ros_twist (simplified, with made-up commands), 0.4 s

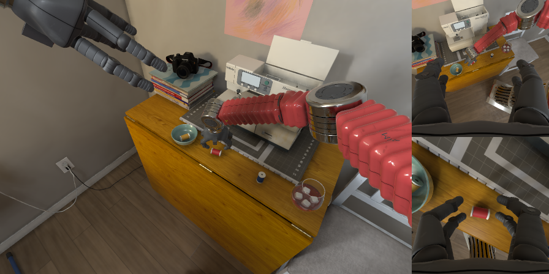R 635 -122 53, 30 -12 -95, -24 -97 5, 60, tips 18 -38 147, 18 38 146, -18 38 147, -18 -37 147. L 432 67 533, 32 -66 -68, -92 -39 -5, 126, tips 18 74 147, 18 -74 147, -18 -74 147, -18 74 147. Camera 92 -10 674, 68 -8 -73, -12 -99 0

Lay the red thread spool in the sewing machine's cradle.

right_twist: {linear: {x: -0.004, y: -0.008, z: -0.036}, angular: {x: 0.07, y: -0.08, z: -0.50}}
right_gripper: {position: 0.059}
right_thumb: {thumb_x: 0.000, thumb_y: 0.000, thumb_z: 0.000}
right_index: {index_x: 0.000, index_y: 0.000, index_z: 0.000}
right_middle: {middle_x: 0.000, middle_y: 0.000, middle_z: 0.000}
right_ring: {ring_x: 0.000, ring_y: 0.000, ring_z: 0.000}
left_twist: {linear: {x: 0.000, y: 0.000, z: 0.000}, angular: {x: 0.00, y: 0.00, z: 0.00}}
left_gripper: {position: 0.126}
left_thumb: {thumb_x: 0.000, thumb_y: 0.000, thumb_z: 0.000}
left_index: {index_x: 0.000, index_y: 0.000, index_z: 0.000}
left_middle: {middle_x: 0.000, middle_y: 0.000, middle_z: 0.000}
left_ring: {ring_x: 0.000, ring_y: 0.000, ring_z: 0.000}
